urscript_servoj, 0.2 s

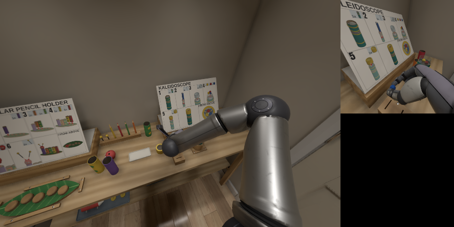R joints 131 37 34 128 48 78 9, 512 -176 157, 67 15 -72, 22 -97 0, 2, tips 14 28 104, 14 49 105, 6 38 53, -9 36 47. Torso joints 735. Base. Head -19 39. Camera 132 -29 638, 73 -25 -64, -32 -95 0
servoj([2.2823, 0.6475, 0.5883, 2.2390, 0.8408, 1.3616, 0.1565])
rq_move(247)
set_thumb([0.014, 0.028, 0.104])
set_index([0.014, 0.049, 0.105])
set_middle([0.006, 0.038, 0.053])
set_ring([-0.009, 0.036, 0.047])
set_torso([0.735])
set_base([0.000, 0.000, 0.0000])
set_head([-0.3274, 0.6873])

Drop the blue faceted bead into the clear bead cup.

servoj([2.4718, 0.8201, 0.4795, 2.2974, 0.8764, 1.3720, 0.0439])
rq_move(255)
set_thumb([0.015, 0.038, 0.101])
set_index([0.016, 0.038, 0.101])
set_middle([0.005, 0.037, 0.054])
set_base([0.000, 0.000, -0.0001])
